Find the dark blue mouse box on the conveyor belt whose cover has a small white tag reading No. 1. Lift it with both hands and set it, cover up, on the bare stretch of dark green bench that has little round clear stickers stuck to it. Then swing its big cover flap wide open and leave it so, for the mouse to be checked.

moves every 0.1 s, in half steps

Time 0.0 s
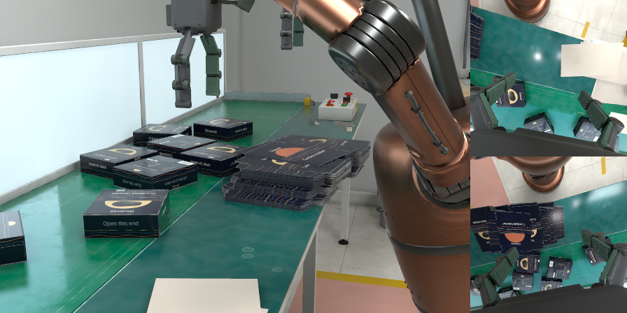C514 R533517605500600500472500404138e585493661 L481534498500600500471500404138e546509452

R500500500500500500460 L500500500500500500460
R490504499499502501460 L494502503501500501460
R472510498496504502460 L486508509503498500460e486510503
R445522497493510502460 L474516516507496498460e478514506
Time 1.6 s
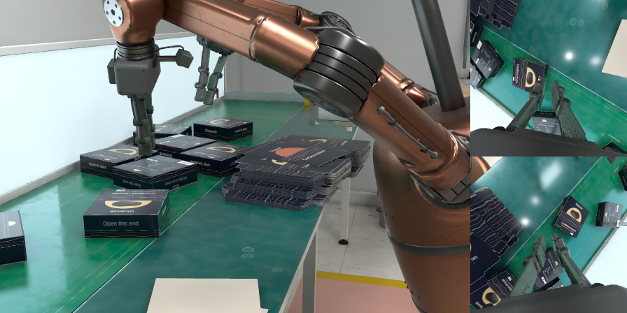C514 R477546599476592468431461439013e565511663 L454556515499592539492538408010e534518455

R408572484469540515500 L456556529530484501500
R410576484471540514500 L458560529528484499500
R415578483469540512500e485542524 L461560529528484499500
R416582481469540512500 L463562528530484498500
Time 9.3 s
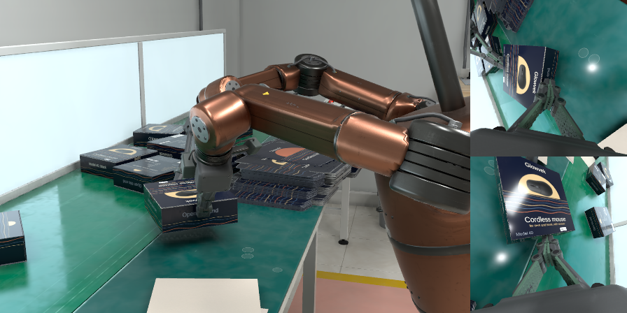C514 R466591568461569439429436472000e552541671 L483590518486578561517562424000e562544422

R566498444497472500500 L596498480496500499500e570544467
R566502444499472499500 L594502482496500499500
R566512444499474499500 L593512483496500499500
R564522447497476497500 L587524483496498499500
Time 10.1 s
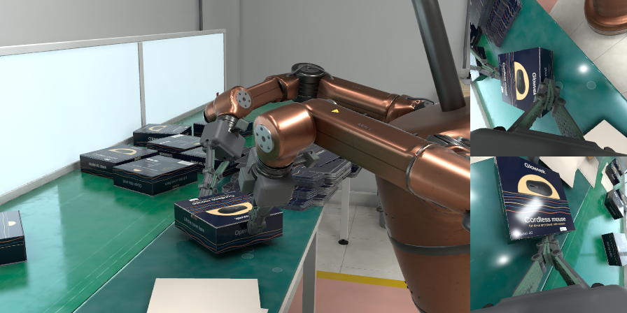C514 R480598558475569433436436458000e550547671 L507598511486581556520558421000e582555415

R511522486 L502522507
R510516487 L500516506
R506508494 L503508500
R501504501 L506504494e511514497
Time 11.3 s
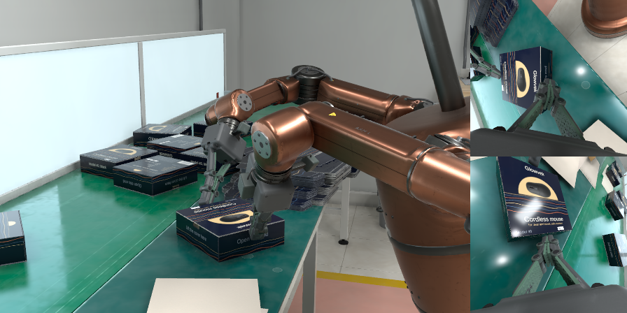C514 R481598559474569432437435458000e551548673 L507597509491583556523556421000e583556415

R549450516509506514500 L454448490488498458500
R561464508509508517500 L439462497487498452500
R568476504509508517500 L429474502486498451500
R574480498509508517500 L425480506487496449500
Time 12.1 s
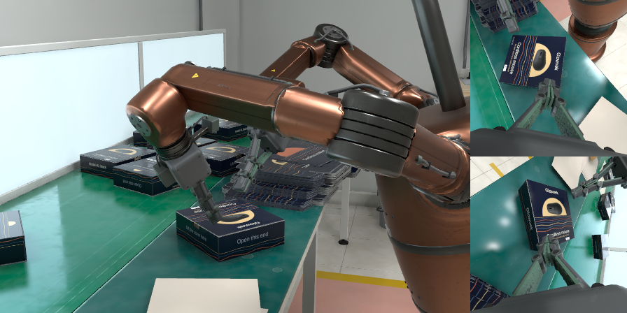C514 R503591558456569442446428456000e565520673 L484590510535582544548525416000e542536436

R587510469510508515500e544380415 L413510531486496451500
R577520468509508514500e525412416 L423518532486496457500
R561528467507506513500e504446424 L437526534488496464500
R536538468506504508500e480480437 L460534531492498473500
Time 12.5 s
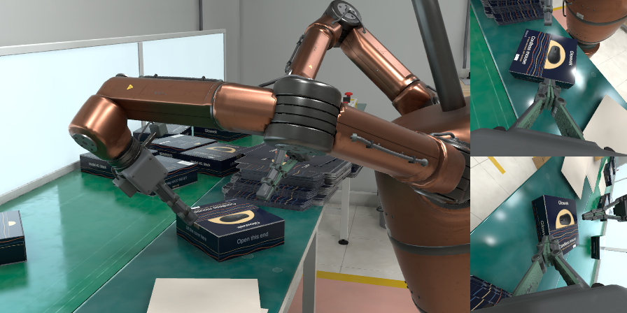C514 R515594553449567447451426454000e570504660 L472593515554574540553506416000e522534457

R517542467504504507500e465502447 L480540527495498482500
R505542472e459518456 L492538520497498489500
R502538474e459526467 L498534517
R500526483e473518480 L500522511497498497500
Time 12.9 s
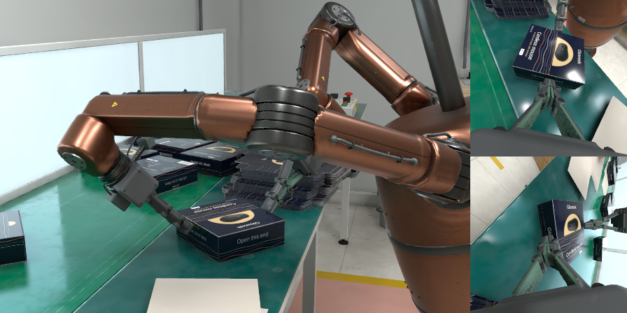C514 R516601549446567449452426454000e564505653 L470599518559571539554501416000e515538465

L502512507499500499500
hold
hold
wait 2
R497500497 L506498503
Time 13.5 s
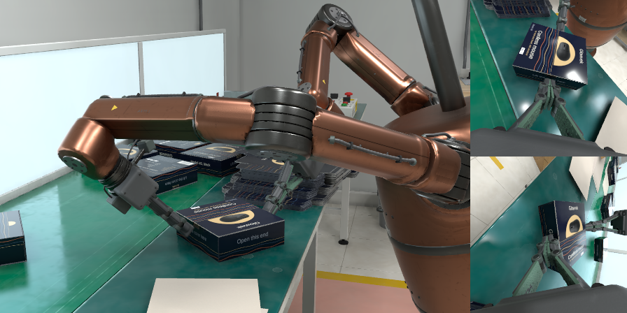C514 R516602548446567449452426454000e563506651 L470600519559571538554500416000e514538466

R493500493 L510496507500498500500
R490500490 L517496511
R490498490 L523498514
R490498493 L522498512
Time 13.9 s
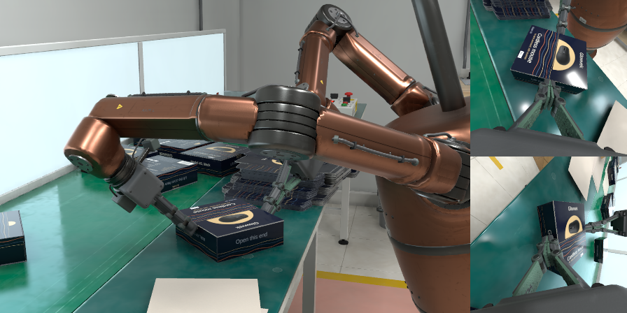C514 R514602547446567449451426454000e562507650 L473600520559571539555500416000e516538464

R490498493 L517498511
L514500511
R493498496 L512500508503502500500
R494498497 L509500505513502507500
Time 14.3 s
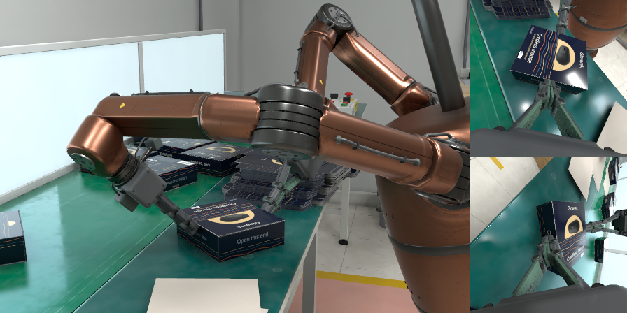C514 R514602546447567449451426454000e562506650 L473600520558572539555501416000e517537463

R496498499 L509500505526502513500
L507498504534500519500
L509498503539500523500
L507496504540500524500
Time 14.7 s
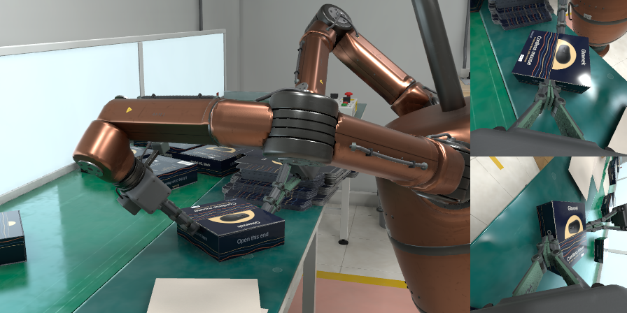C514 R514602547447567449451426454000e562507650 L473600520551570551554520418000e521538456

R493498496 L509496503540504524500
L509496505536512526500
L507494507532522527500
R494498497 L507494510528530529500
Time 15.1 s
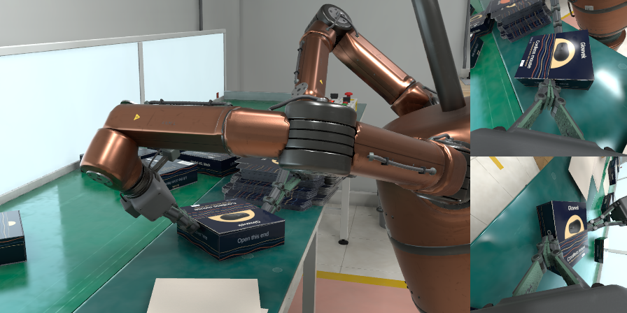C514 R514602547447567449451426454000e562507650 L473599520544566560544542421000e526540448

L509496511526534530500
R494498497 L509496511525536529500
L509496511523534528500
R494498497 L507492513517526519500
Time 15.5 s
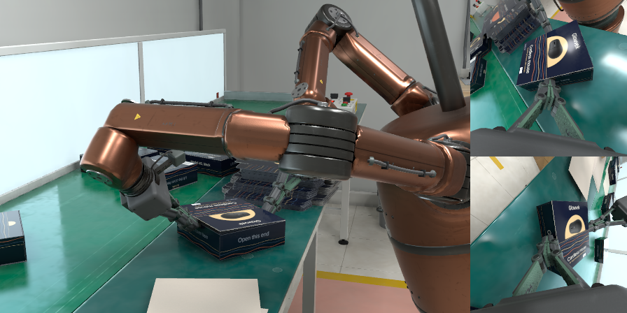C514 R515602547447567449451426454000e562507650 L473599521544566561522558421000e526542448

R494498497 L506490517512516511510
L503488520506508506507
R494498497 L503488523503504500521
L505490518
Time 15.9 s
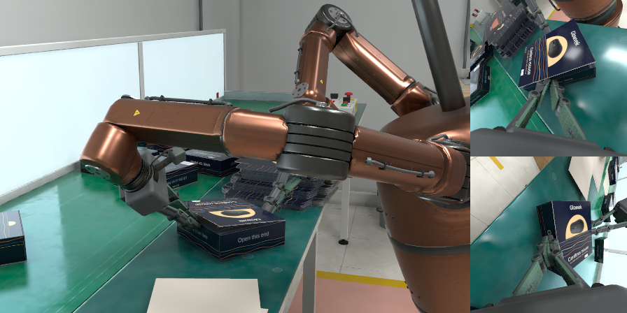C514 R515602547447567449451426454000e562507650 L473597522544566561517561422012e525542448

L506494514501502499500
hold
R494498497
R497498497 L504498504501500499500
R499498499 L503498503
hold
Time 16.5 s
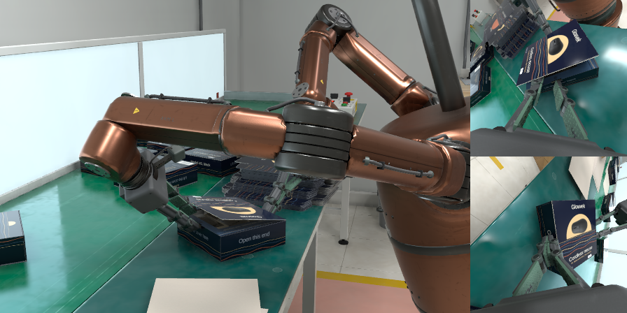C514 R515602547446567449451426454000e562507650 L473596523544566561516561422027e525542449

R499498499
L503500503
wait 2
R503498503 L501492501
R509498505 L501482501
R514498508 L506468503499498499500
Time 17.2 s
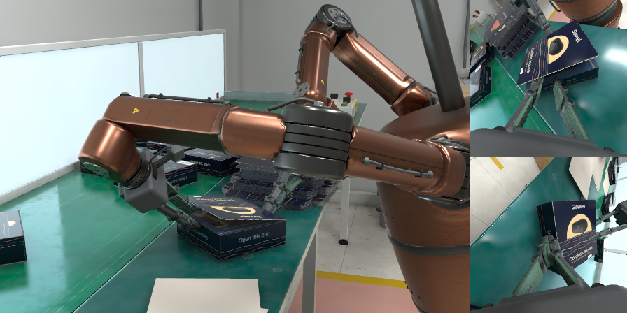C514 R515602547446567449451426454000e562507651 L472596523545566561516561422027e525542449

R517498511 L511456505496498496500
R514500508 L524442509490494490500
R509500505 L537432513485492486500
L554422521478488479500
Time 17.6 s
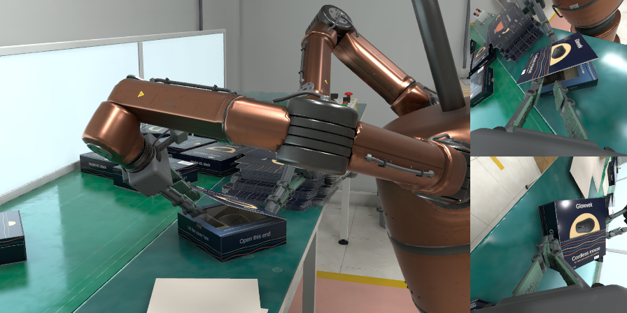C514 R517602548446567449451426454000e563507652 L475587524546566559521557420027e526539449

L569418526472486474500e523458499
L580420532468484473500e521458501
L586428534465482470500
L592440537465482470500
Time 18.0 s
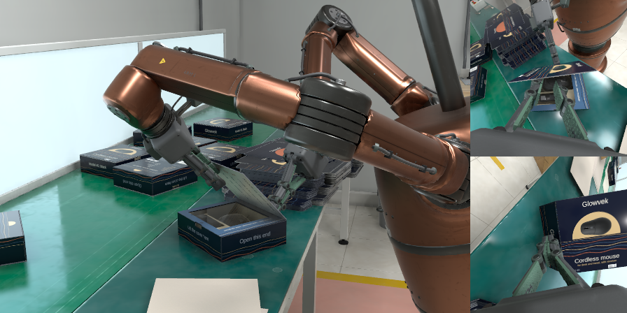C514 R517602549446567449451426454000e563507653 L487575529550569552535539415027e529533449

L593450539467482468500
R503498503 L597460543467482468500
R506498508500498500500 L600470545467482468500
R512498517500494500500 L603486551470484471500e504500496
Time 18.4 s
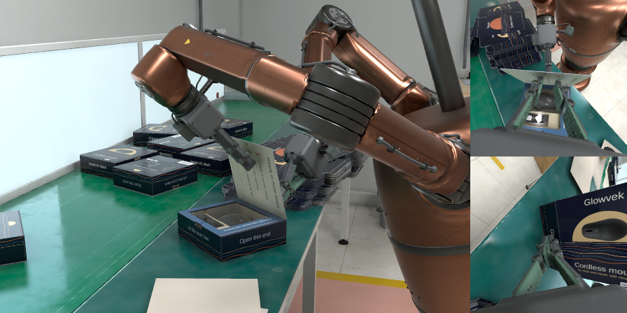C514 R518602549446567449452426454000e563507653 L502568536557568545549516414027e532529449

R521498528500490500500 L608502555475486477500e497516492
R529494542499486501500 L605522558484490485500e498522487
R538490556500482500500e558480561 L596534555
R543482563500478500500e575470560 L569530543496498499500
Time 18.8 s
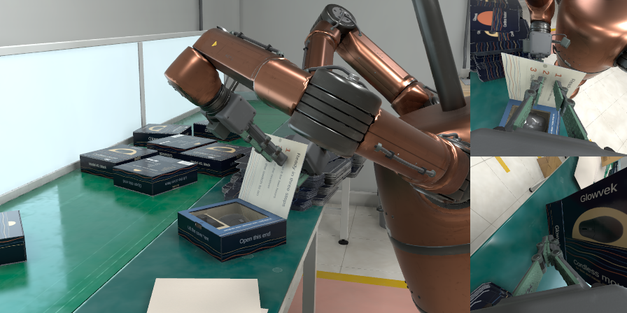C514 R521602555450567445455426451000e568506660 L518570545561567541555501416027e531531448

R544476561500478500500e582470561 L538518530497500503500
R544472558500478500500e580488573 L515504519496500507500
R543470557500480500500e569526599 L493492510495500509500
R537468557500480500500e557576631 L477478503492500512500
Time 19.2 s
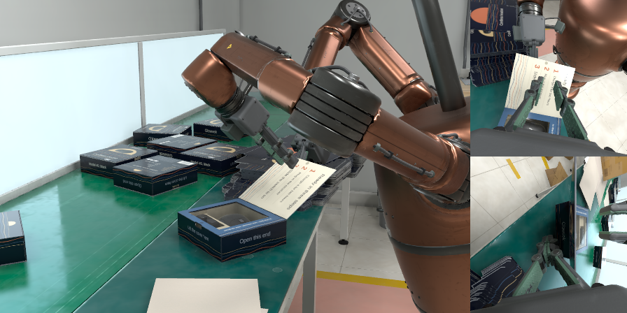C514 R529598565457567440461426445000e580504672 L523572549560570539555500416027e531530448

R540466557499478501500e555610643 L466468498492500514500
R546468565499476499500e565630647 L455458493489500517500
R554468579499470499500e589632636 L442446489486500520500
R559470586499470499500 L437440488485500522500
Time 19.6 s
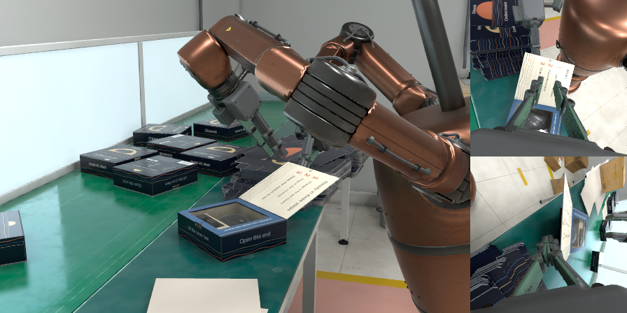C514 R535592575464567435468426441000e590521694 L516566548553577535555500416027e530527452

R557478582500470500500 L439440489485500522500
R544486561499476501500 L452454490489500517500
R528494535 L469472492
hold
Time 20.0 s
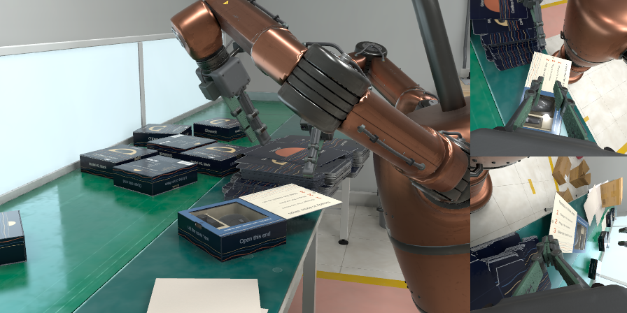C514 R542589585472567431476425438000e604534706 L508558547546584530555500416027e528523457

hold
hold
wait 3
R500500500
R500502500
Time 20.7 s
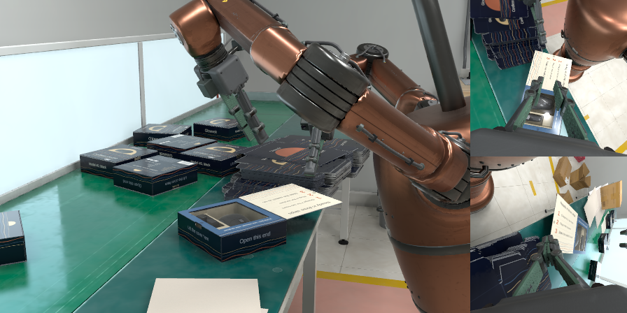C514 R543590586474566430477425438000e605535707 L507558546545584530555500416027e528523457

hold
hold
R500500500
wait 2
R501486501 L494496478497500506540
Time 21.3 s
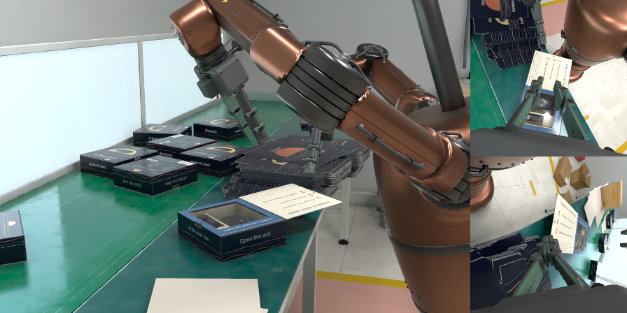C514 R543590586474567430477425438000e605535707 L507558546545584530555500416027e528523457

R502472504500500500540 L486494454495500509540
R503456506 L478490427493500513540
R504446507 L474488412489500514539
R505442510 L471486403488500516500
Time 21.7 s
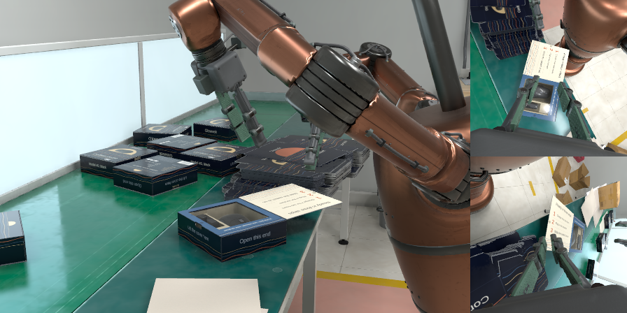C514 R543583587474567430477425437018e607534707 L503556535539588526555501416052e531524453

R505440510 L470486400488500516500
R503440511 L470484398489500517500e534506461
R503440508 L470486398488500519500
R503446508e517486497 L472486405489500517500
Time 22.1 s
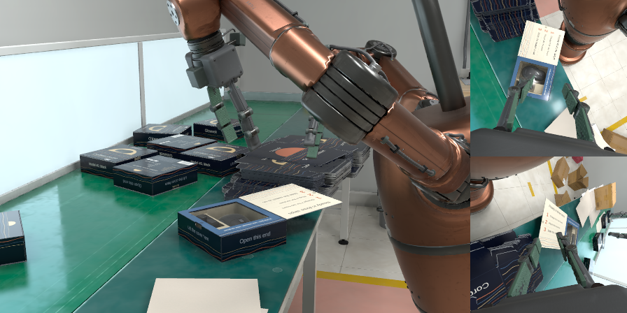C514 R544574589474567430477425437040e611533707 L499554519530593521555501416070e536525447

R503452508 L477488420489500514500
R503468506 L484492447
L492496471
hold
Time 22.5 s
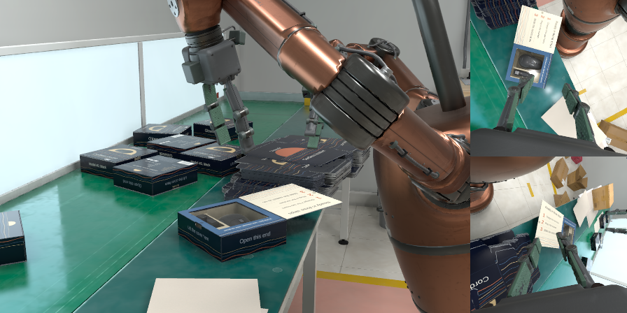C514 R544569590474567430477425437040e613531707 L496553510526595517555501416070e539526443

R500498500
hold
hold
hold
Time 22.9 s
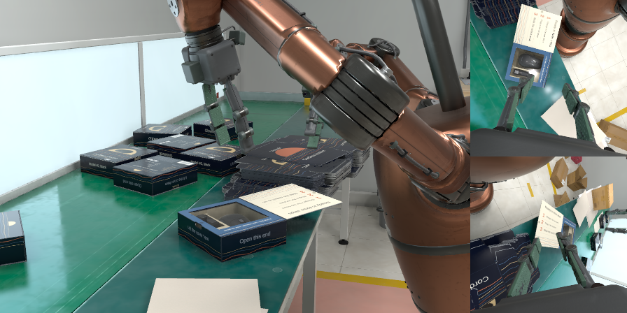C514 R544569590474566430477425438040e613531707 L496553510526595517555500416070e539526443

hold
hold
hold
hold
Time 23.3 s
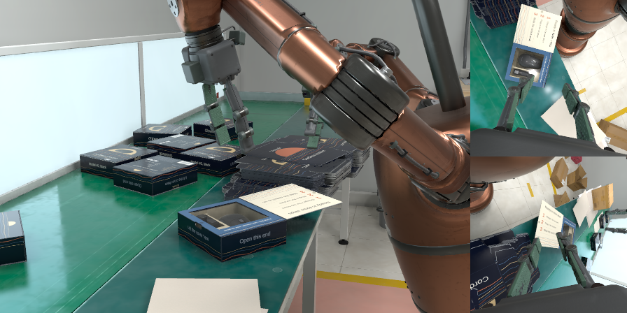C514 R544569590474566430477425438040e613531707 L496553510526595517555500416070e539526443

done
